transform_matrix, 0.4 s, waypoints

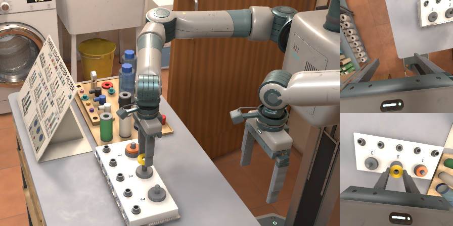R 633 -25 108, 0 0 -100, 5 -100 0, 46. L 468 354 306, 0 0 -100, 0 -100 0, 128. Base. Camera 1021 1113 1110, -31 -76 -57, -94 34 6
right matrix: 0.998 0.055 0.000 0.633 0.055 -0.998 0.003 -0.025 0.000 -0.003 -1.000 0.108; gripper: 0.046
left matrix: 1.000 0.000 -0.002 0.468 0.000 -1.000 -0.002 0.354 -0.002 0.002 -1.000 0.306; gripper: 0.128
base: 0.000 0.000 0.000

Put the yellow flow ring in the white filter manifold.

right matrix: 0.999 0.055 -0.001 0.633 0.055 -0.999 0.003 -0.026 -0.001 -0.003 -1.000 0.093; gripper: 0.039
left matrix: 1.000 0.000 -0.001 0.468 0.000 -1.000 -0.001 0.354 -0.001 0.001 -1.000 0.306
